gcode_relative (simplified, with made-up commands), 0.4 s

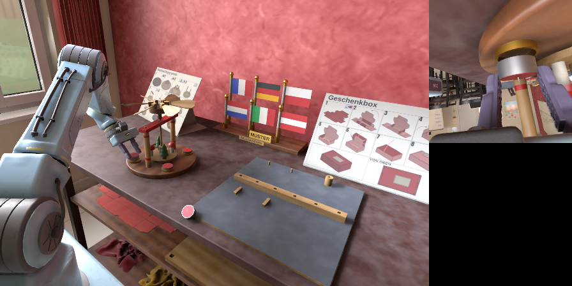R 493 320 54, 7 -64 -76, 100 9 2, 37. Base. Camera -8 -452 500, 73 55 -41, 61 -79 3

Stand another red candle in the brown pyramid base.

G91 G1 X1.6 Y0.0 Z-8.8 A0.0 B0.0 C0.0 S33.3
